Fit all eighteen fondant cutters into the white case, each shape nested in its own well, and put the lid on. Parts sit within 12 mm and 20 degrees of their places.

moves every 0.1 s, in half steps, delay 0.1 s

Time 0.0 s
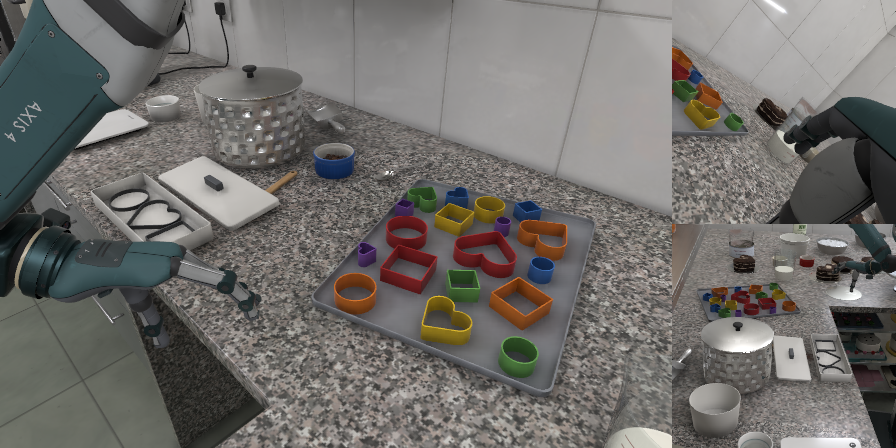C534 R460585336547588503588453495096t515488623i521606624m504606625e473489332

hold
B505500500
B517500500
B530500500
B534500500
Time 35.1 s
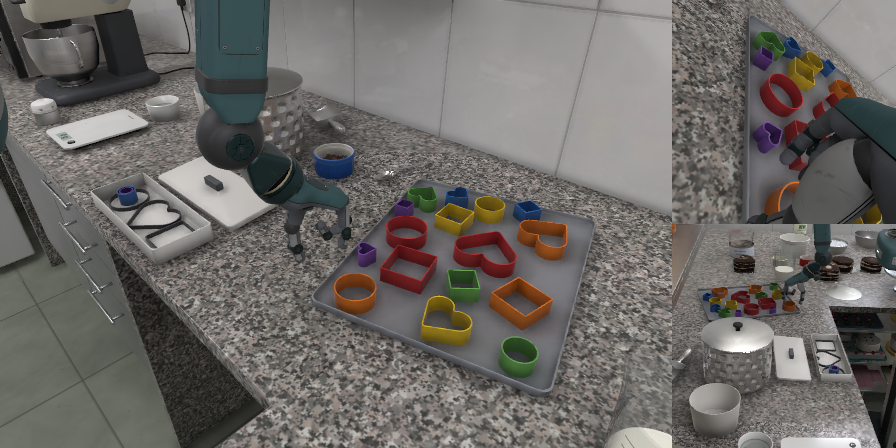C534 R492603389500600500590500544035t515512624i515581625m506544574e471462376

R593498434502526499500
R593500434500524500500
R593500434500522500500
R592500436502522499500
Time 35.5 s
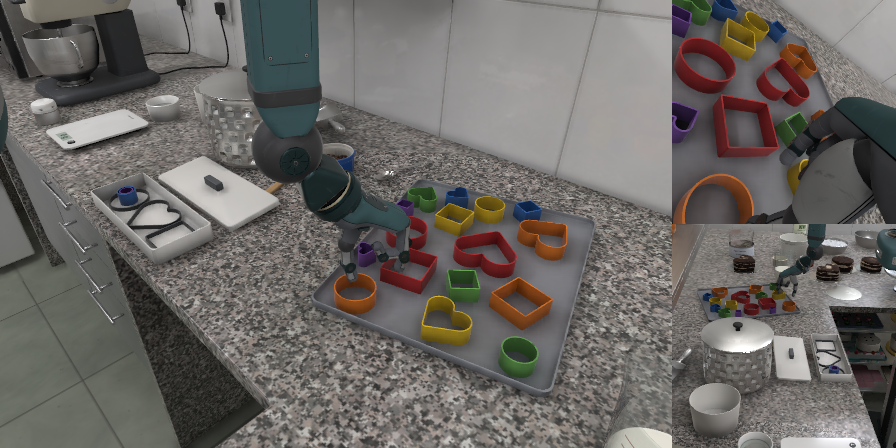C534 R511603376499600501596500526035t515512624i515581625m506544574e476462363

R590498437502520499500
R592498436500518500500
R591498434500518500500
R589502435502518499500
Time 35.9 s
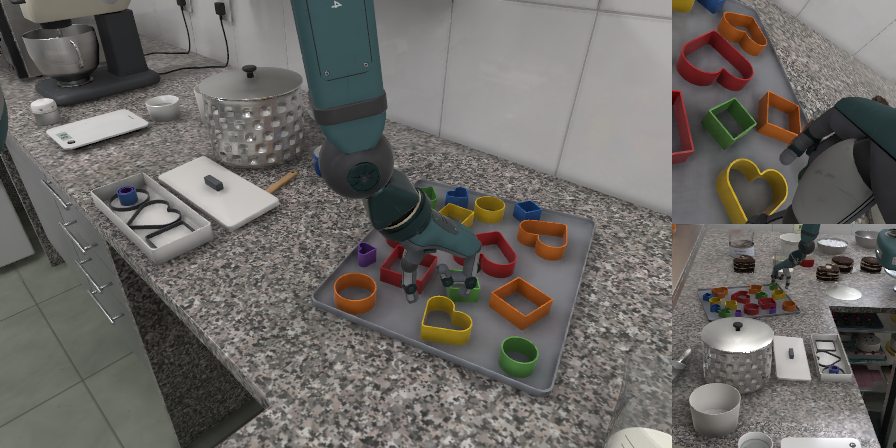C534 R531603363499600502599501512035t515512624i515581625m506544574e479465353

R585506440501516497500
R577510447501512497500
R558518458500510500500
R539524469500506500500
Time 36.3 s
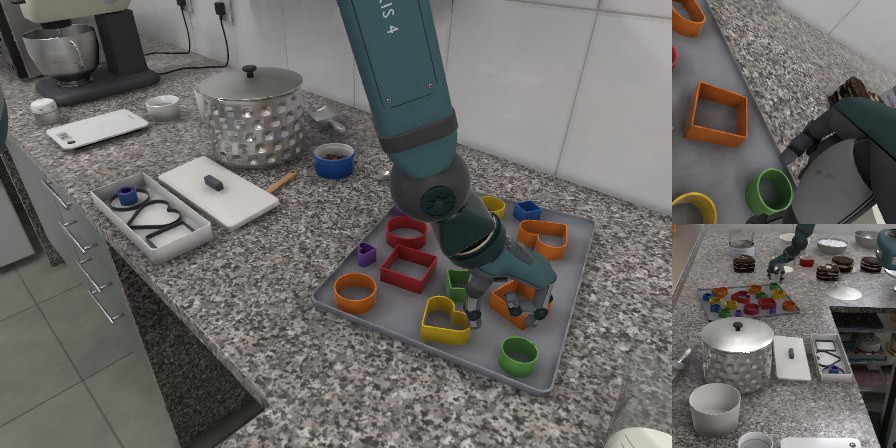C534 R548605352500600503600500501035t515512624i515581625m506544574e482471345

R519518485
hold
R499500498
hold
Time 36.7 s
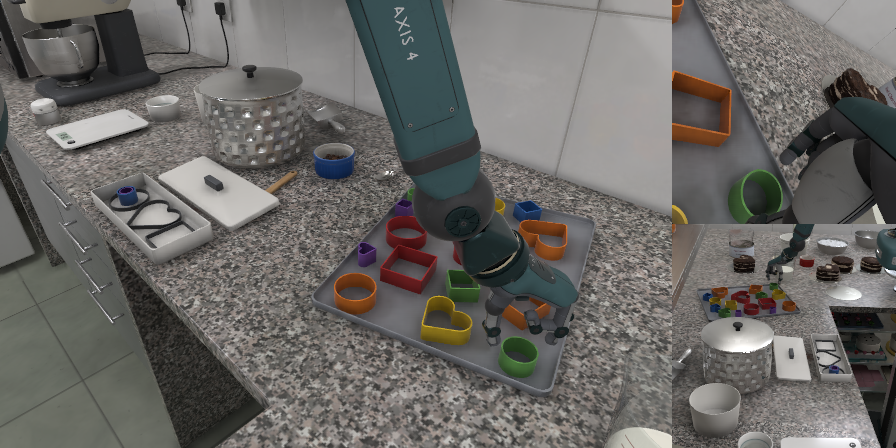C534 R551608349500600503600500499035t515512624i515581625m506544574e484476342

R499502498
R500512500
R500520500t500502500i500499500
R500524500t500506500i500496500m500500499
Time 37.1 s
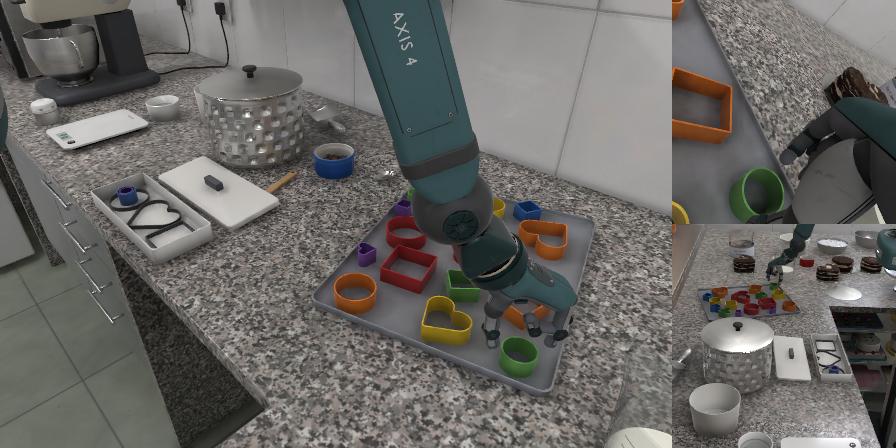C534 R551609349500600503600500499035t515512624i515581625m506544574e484477342

R500524500t500502500i500497500m501500500
R500516500t500504500i500496500m500500499
Rt500499500i501500500m500500501
Ri500501500
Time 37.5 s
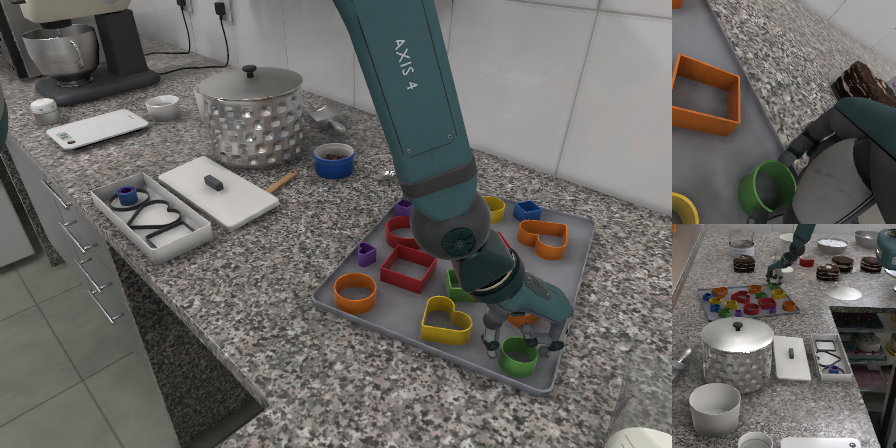C534 R551613349500600503600500499029t515516624i515578625m506544573e485481342

Rt500504500i500495500
Ri500495500
Ri500495500
Rt500500499i500499500
Rt500503499i500496499m500500498
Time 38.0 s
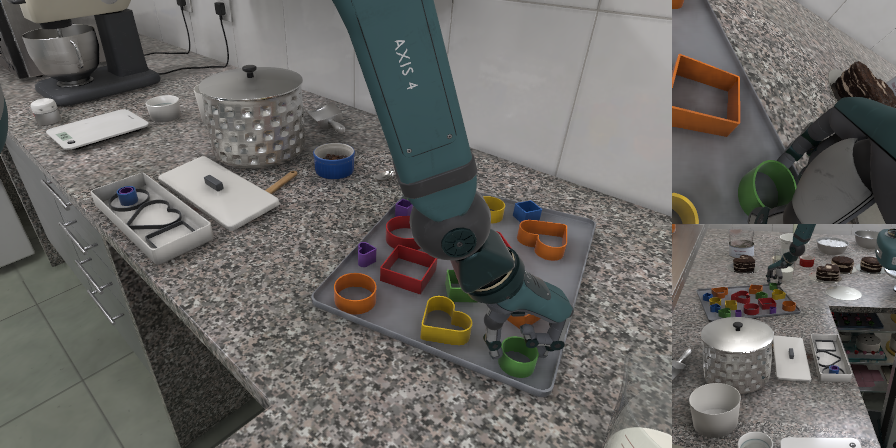C534 R551613349500600503600500499025t515519624i515575625m506544574e485481342

Rm500500497
Rm500500497
Rm500500497
Rm500500497
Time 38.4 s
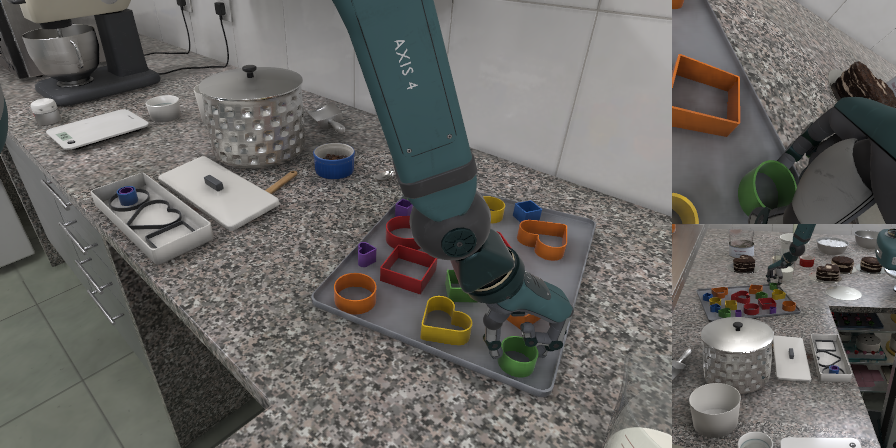C534 R551613349500600503600500499025t515519624i515574625m506544571e485481342

hold
hold
R500474500
R498448501
R483442510
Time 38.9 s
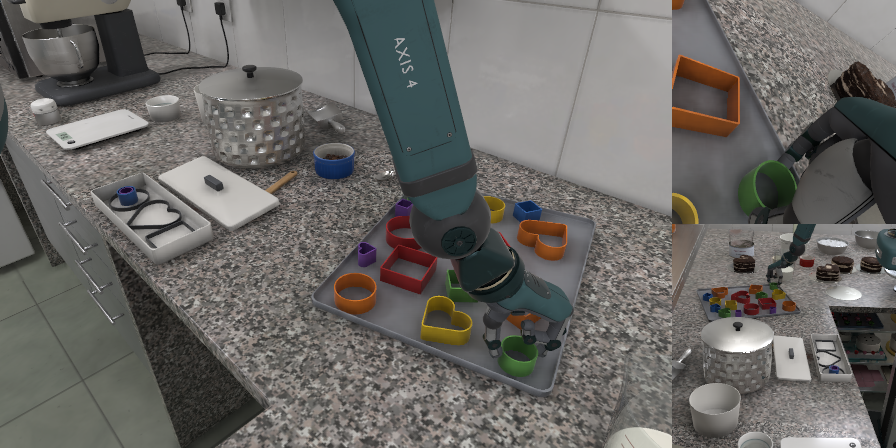C534 R551611349500600503600500499025t515519624i515574625m506544569e484479342

R464456523500496500500
R445472538500492500500
R427484551500488500500
R413492559500486500500
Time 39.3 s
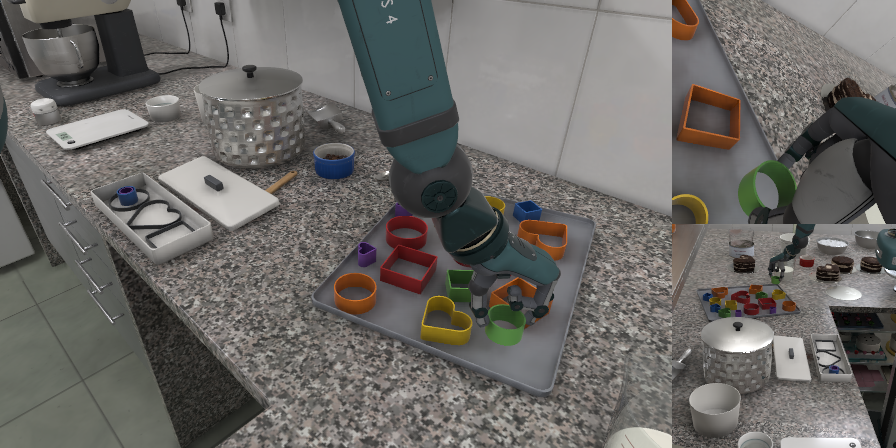C534 R544602353500600503600500502025t515519624i515574625m506544569e481468345

R408498564501484502500
R406500565501484502500
R406500565501482502500
R406502565501480502500
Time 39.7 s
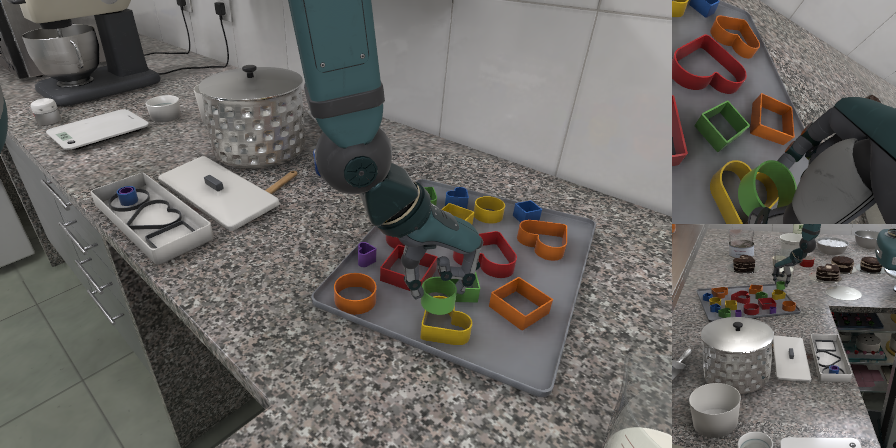C534 R526600366500600503599499513025t515519624i515574625m506544569e478462353

R407502566500480500500
R405500567500478500500
R405500567501476502500
R405500567501476502500
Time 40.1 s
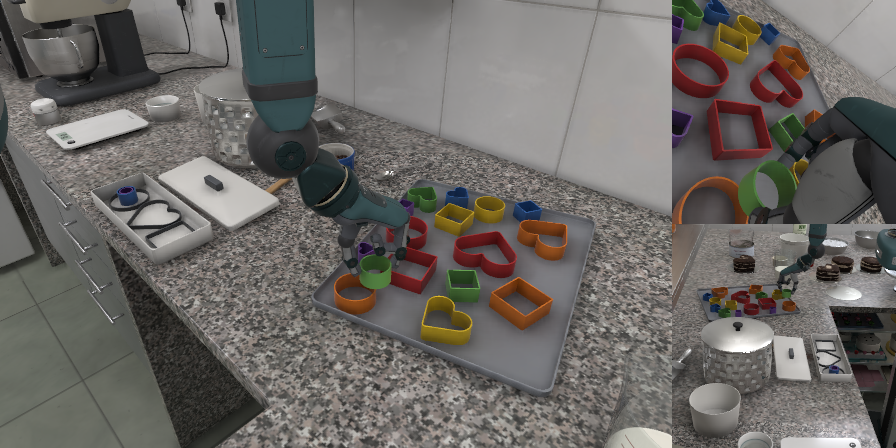C534 R506601379500600503596499528025t515519624i515574625m506544569e475460364

R405502567501474502500
R404502568501472502500
R404500568500470500500
R403500566500470500500
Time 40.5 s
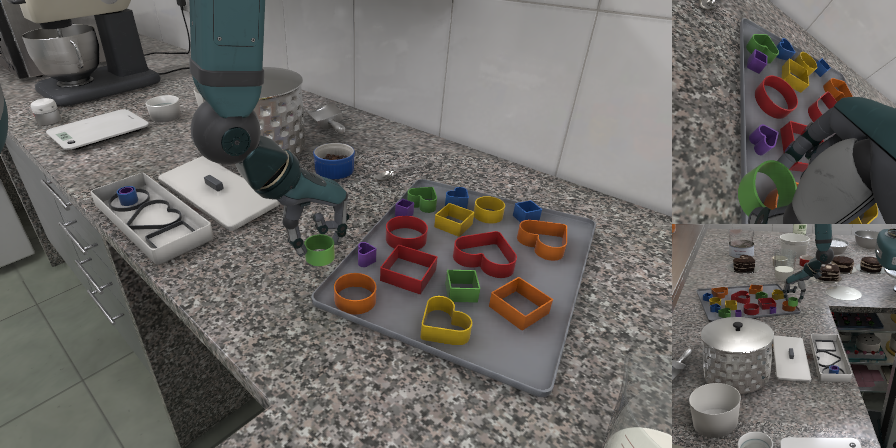C534 R486601392499600502589500545025t515519624i515574625m506544569e469460378

R403500566501468502500
R404500568501468502500
R404500568501466502500
R404502568500466500500
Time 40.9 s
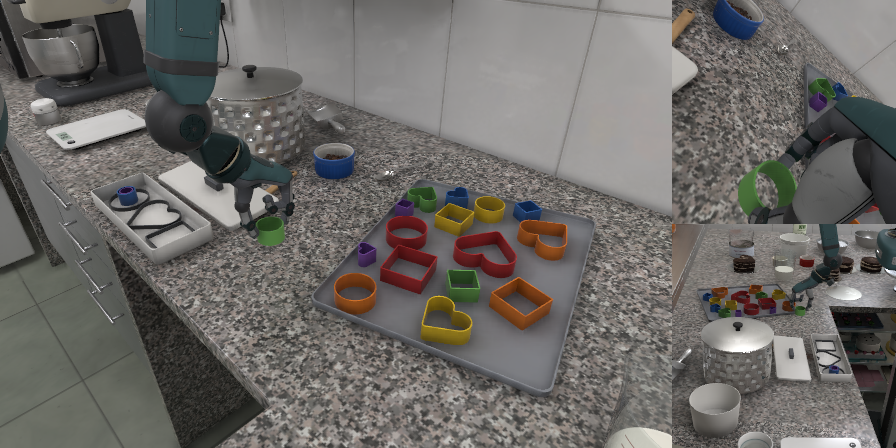C534 R466601405498600502576500565025t515519624i515574625m506544569e459461392

R401500567500464500500
R401500567501464502500
R403500566503466501500
R403500566503466501500
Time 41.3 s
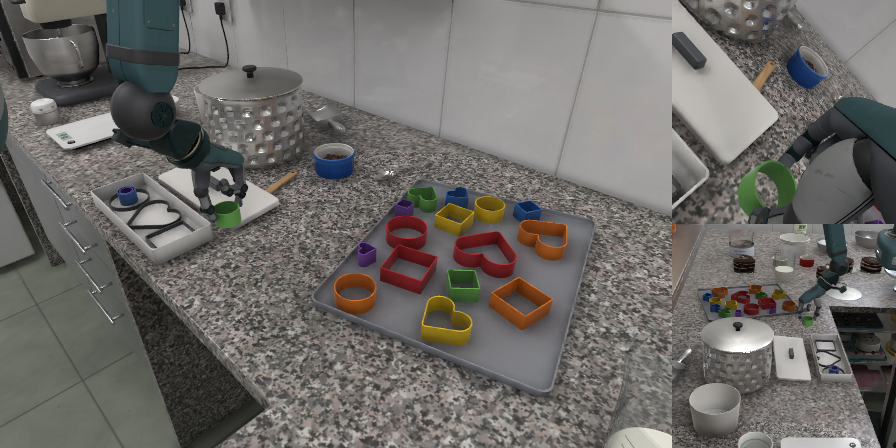C534 R447601419498600501557500582025t515519624i515574625m506544569e443461406

R401500567500466500500
R401500567500466500500
R401498567501468502500
R401498567501468502500
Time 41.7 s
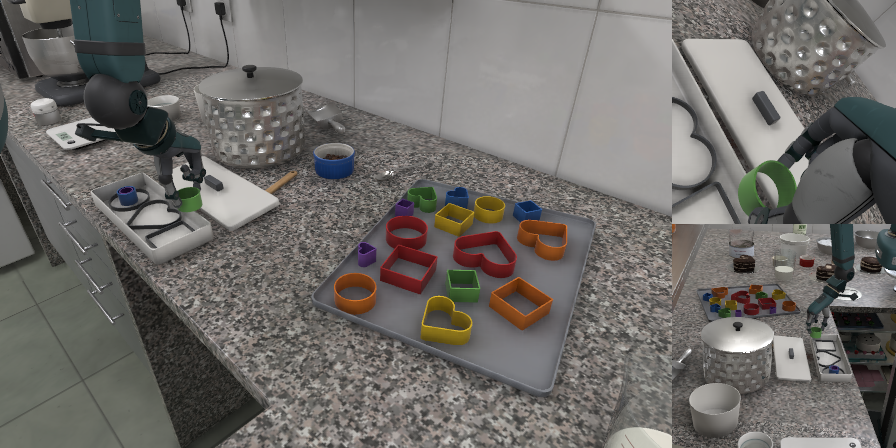C534 R427601432498600501535500594025t515519624i515574625m506544569e426461414

R402500564500470500500
R400500565501472502500
R403502562501474502500
R415506554501478502500
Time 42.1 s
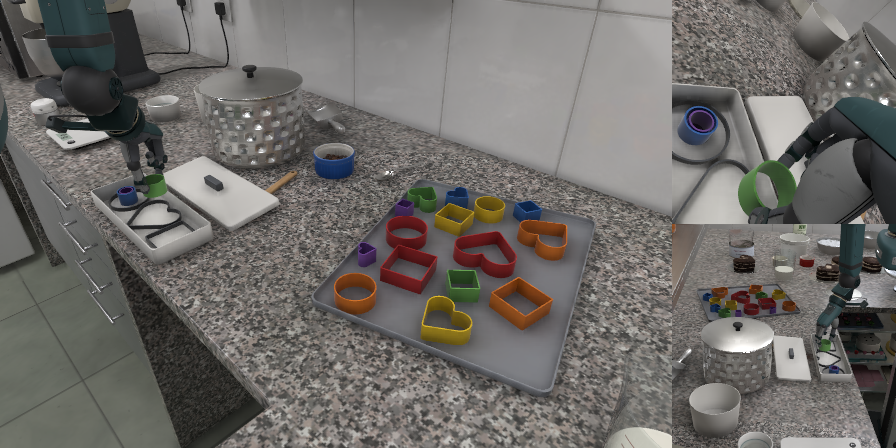C534 R407601446498600500514500599025t515519624i515574625m506544569e409460418

R429510543500482500500
R447518533500488500500
R462522524501492502500
R481516511
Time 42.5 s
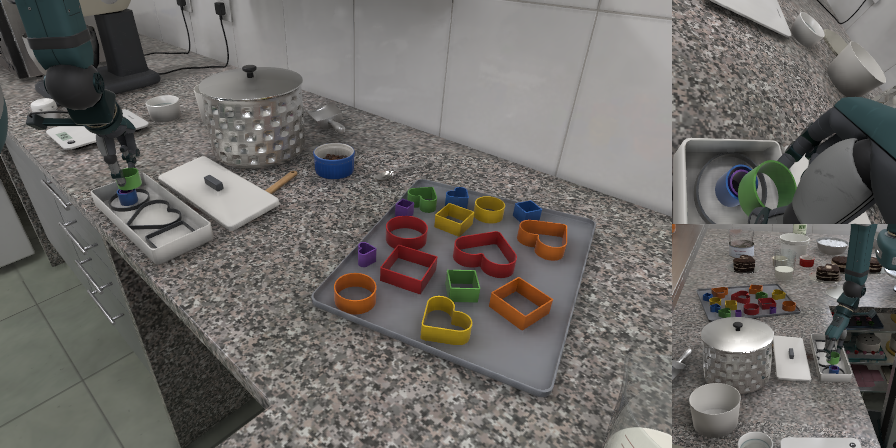C534 R393603455498600500500500600025t515519624i515574625m506544569e398463419

R493504503
hold
hold
R497502499500498500500
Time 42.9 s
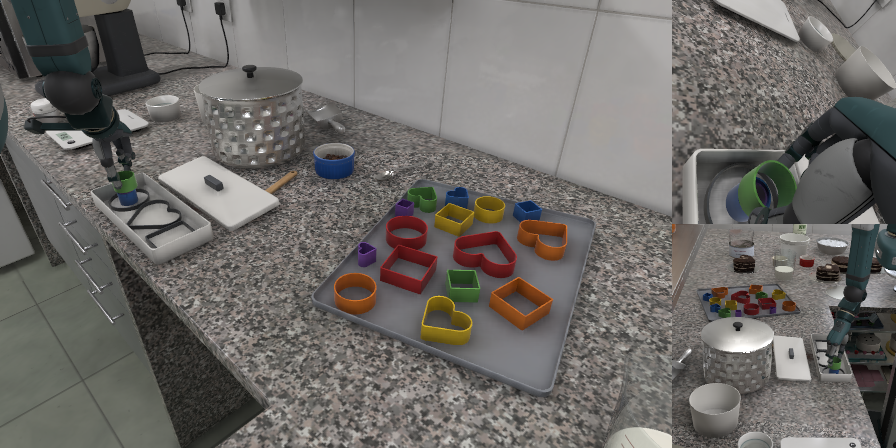C534 R390605457497600500499500600025t515519624i515574625m506544569e396465420

R497506499
R499512498
R499518498
R500522500
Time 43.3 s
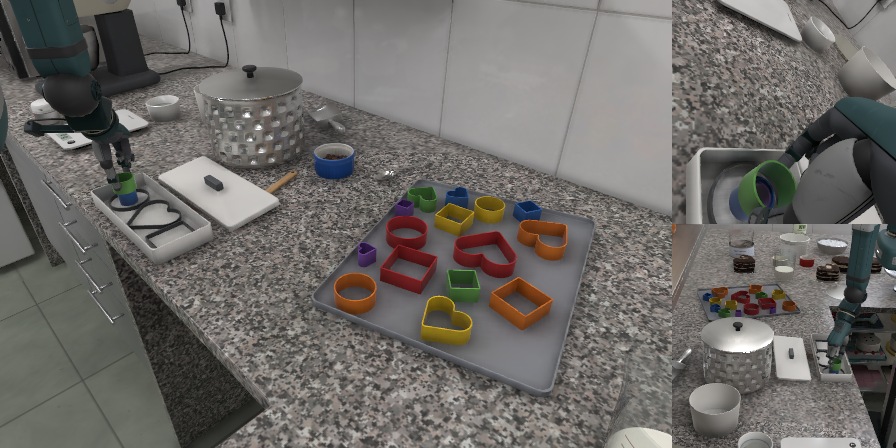C534 R390607456497600500498500600025t515519624i515574625m506544569e396466420

R500524500
R502526499
R502522499
R502514499
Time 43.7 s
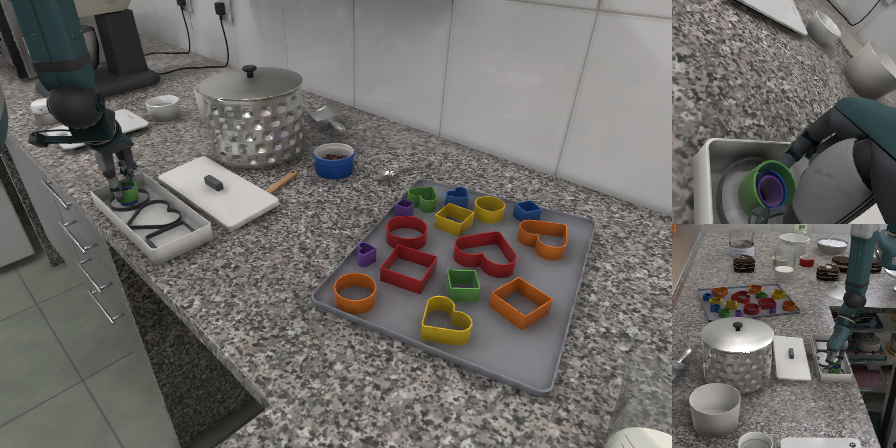C534 R390612457497600500498500600025t515519624i515574625m506544569e396471422

hold
hold
Ri501498500
Rt500501500i500499500
Rt500499500i500501500
Rt500497500i500503500
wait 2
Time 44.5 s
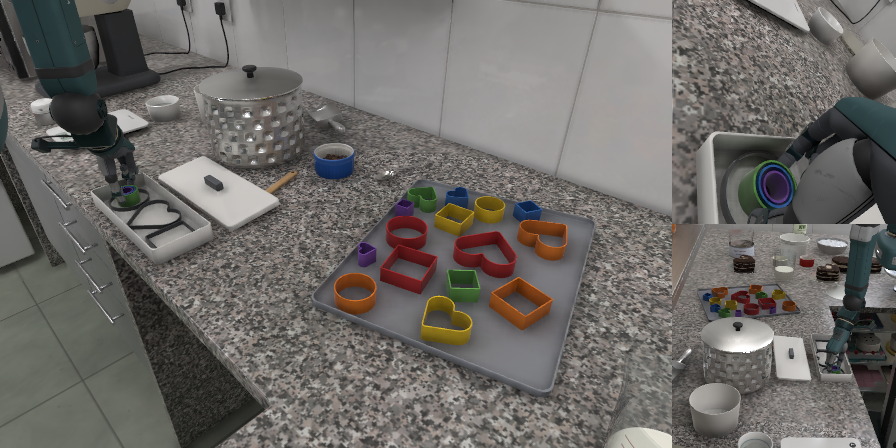C534 R390613456497600500498500600028t515517624i515576625m506544569e396473422

R500496500t500498500i500503500m500500502
R500474500t500498500i500503500m500500504
R505452498500500500500m500500504
R526450486501502497500m500500503
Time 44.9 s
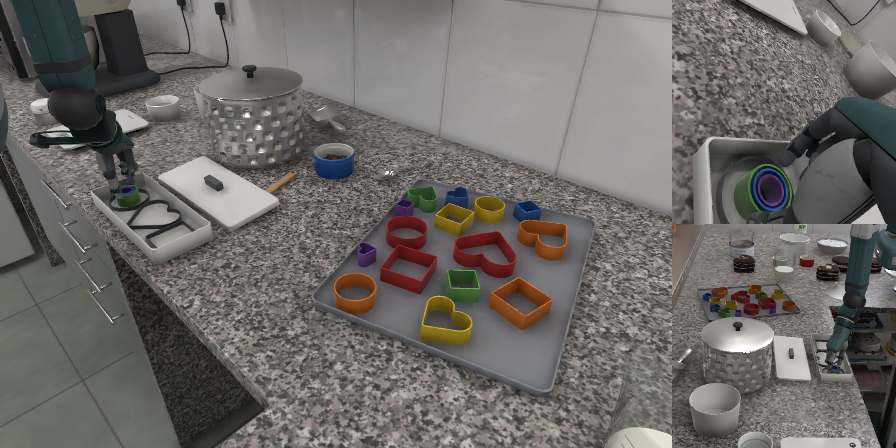C534 R390610457497600500498500600031t515515624i515579625m506544572e396471422

R552464474500504496500t500504500i500496500m500500502
R578480464501508493500t500505500i500496500m500499500
R593490458500512491500t500503500m500500501
R600496454500514491500t500503500i500498500m500500499
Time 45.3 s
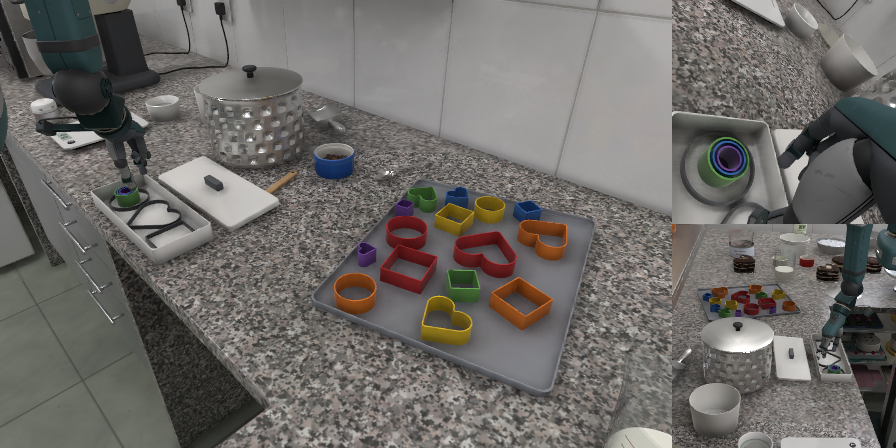C534 R402603451502600501503499600027t515518624i515576625m506543573e402463419

R604500453500516491500t500499500i500501500m500500501
R604502453500516489500t500503500i500497500m500500499
R604500453500516489500t500499500i500500501m500500501
R606500452500518489500t500503500i500497500m500500499
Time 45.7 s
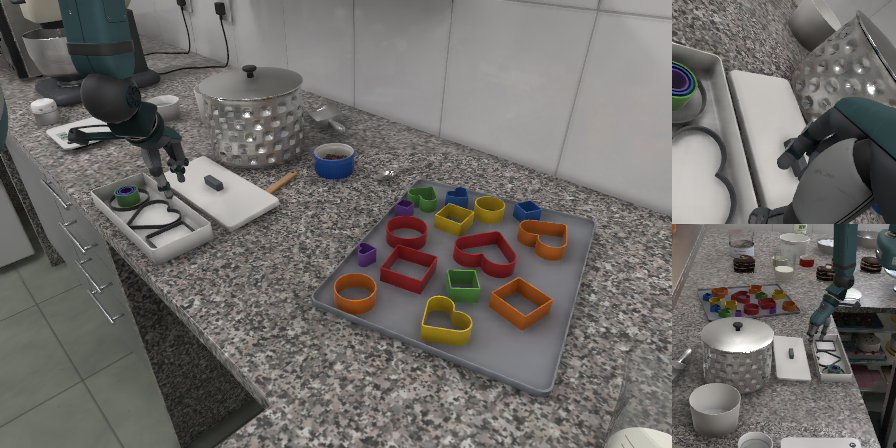C534 R423603441508600500514498599025t515519624i515575625m506543573e418462417

R606500452500518489500t500499500i500501500m500500501
R606500452498518490500
R604500453498518490500
R604500453498518490500
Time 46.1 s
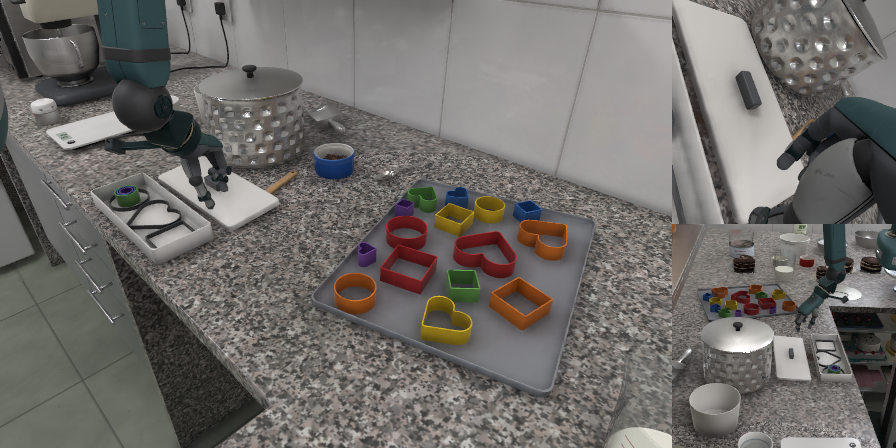C534 R444603431515599498527498596025t515519624i515575625m506543574e434463412

R606500452498518490500
R606500452495518489500
R606500452495516489500
R606500452495516489500
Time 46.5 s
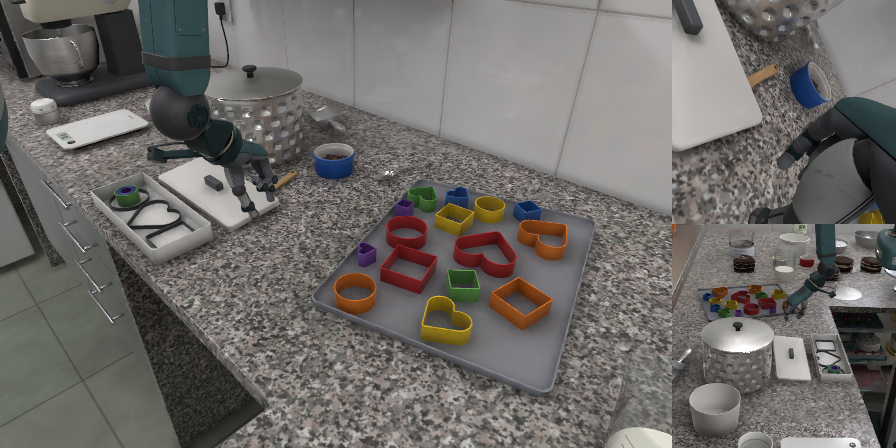C534 R466603422521597493539498592026t515518624i515575625m506543574e449463403

R603500451494516492500
R604500453494514492500
R604502453494512492500
R597506453494512492500
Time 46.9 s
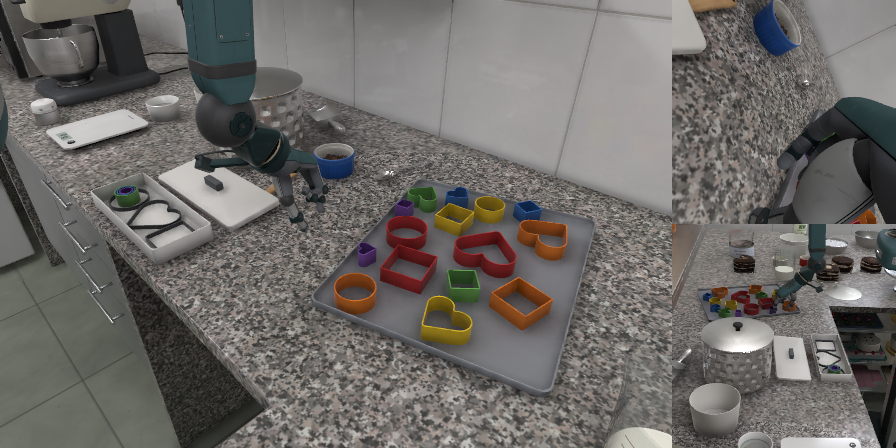C534 R487603412526596487548499588026t515518624i515575625m506543574e460464392

R587510458494510492500
R567518468495506494500
R547526477496504495500
R525518487
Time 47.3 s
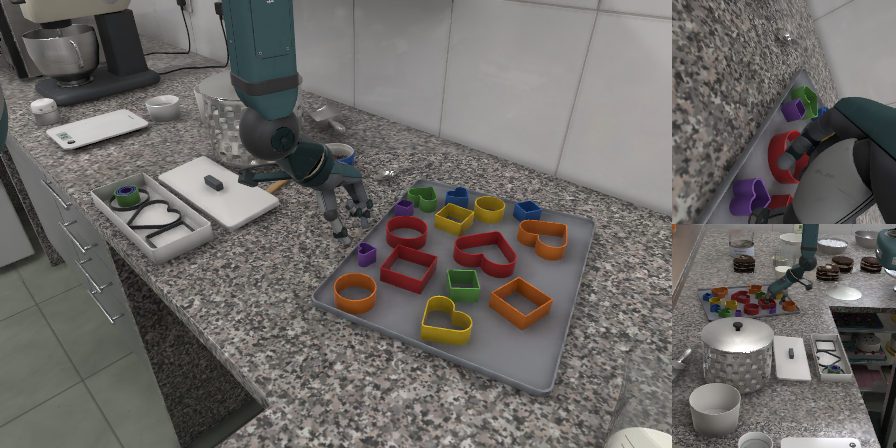C534 R504606405530594482554500584026t515518624i515575625m506543574e468467384

R508506494
hold
hold
R500512500
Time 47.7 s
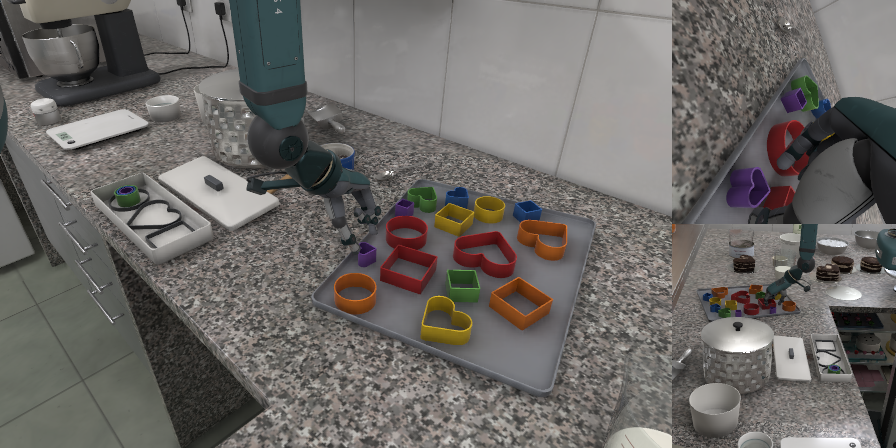C534 R506608403530593481554500584026t515518624i515575625m506543574e470470383

R500522500
R500528500t500503500i500496500m500500499
R500524500i500497500m500501500
R500516500t500503500i500497500m500500499
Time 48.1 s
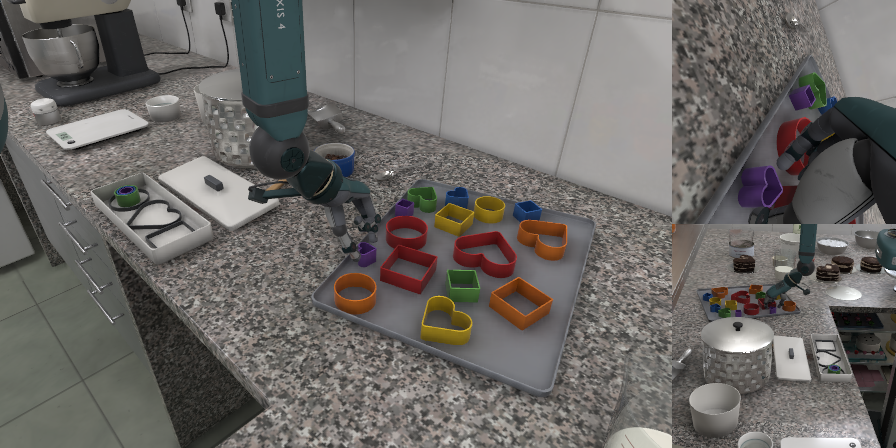C534 R506612403530593481554500584024t515520624i515574625m506543574e471473383

R500504500i500499500m500500501
Rt500502500i500496500m500500499
Rt500503500i500496500m500500501
Rt500503500i500495500
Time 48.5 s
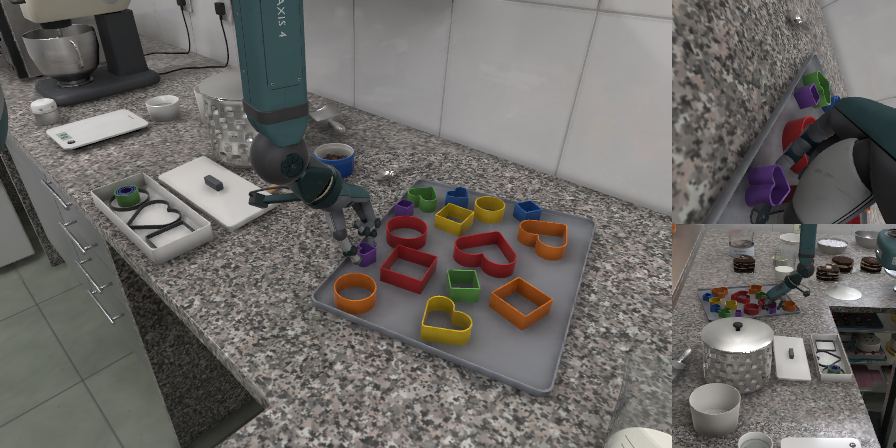C534 R506613403530593481554500584020t515522624i516571625m506544573e471475383

Rt500503500i500495500m500500501
Rt500503500i500495500
Rt500499500i500499500
Rt500503500i500497499m500500498
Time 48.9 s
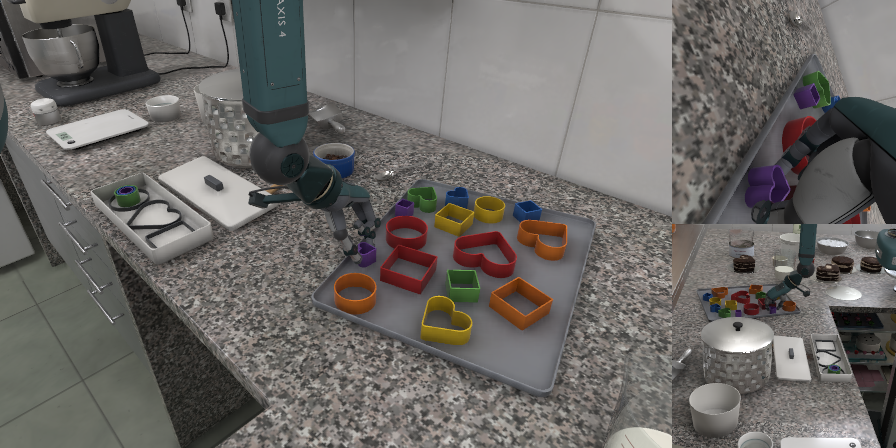C534 R506613403530593481554500584016t515524624i515567626m506543574e471475383

Rm500500497
Rt500505499i500496499m500500497
Rm500500497
Rm500500497
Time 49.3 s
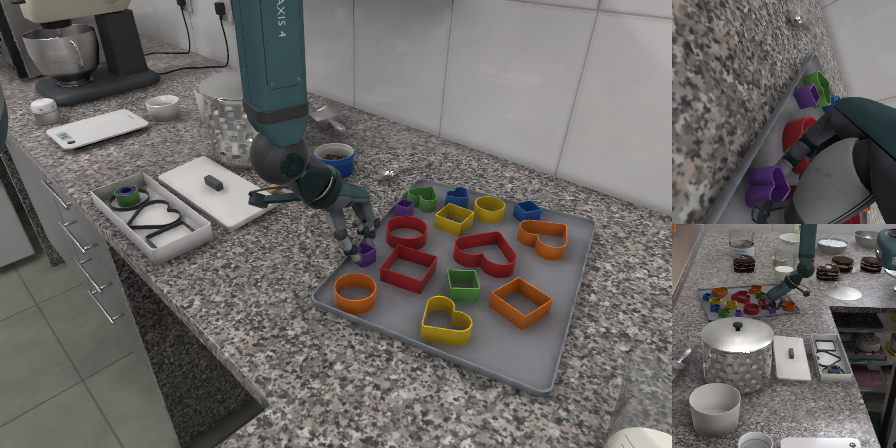C534 R506613403530593481554500584015t515524624i515566625m506544571e471475383

hold
R500496500
R500472500
R498448501501502502500
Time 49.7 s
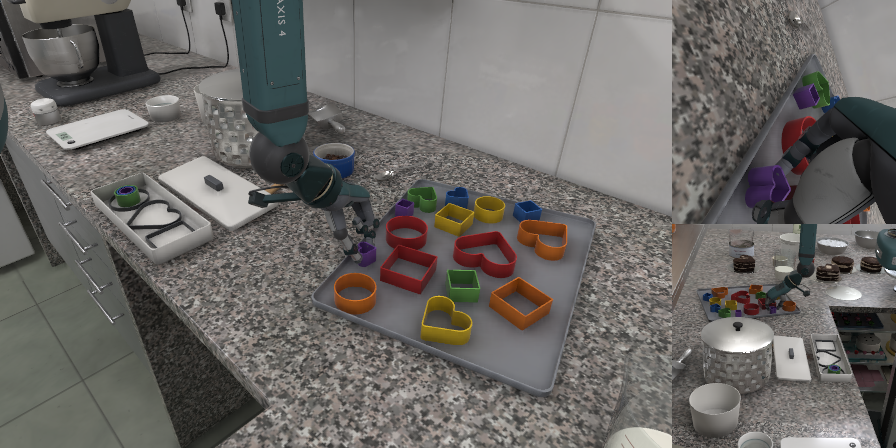C534 R505613403530593481554500584015t515525624i515566625m506544569e471475383

R489444505507514515500
R474452510511530530500
R457464517516542541500
R444476521516548545500
